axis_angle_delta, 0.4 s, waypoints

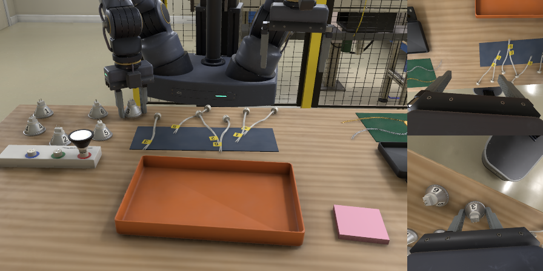R 463 -129 16, 0 1 -100, -62 78 1, 48. L 502 257 179, 0 0 -100, 0 -100 0, 110. Camera 1336 219 450, -86 -16 -48, -18 98 0

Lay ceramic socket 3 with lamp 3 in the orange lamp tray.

right position: 0.1 -0.2 3.8; rotation: 0.41 0.26 -0.87 12.0; gripper: 3.9
left position: 0.0 0.0 0.0; rotation: -0.01 -0.99 -0.17 0.1
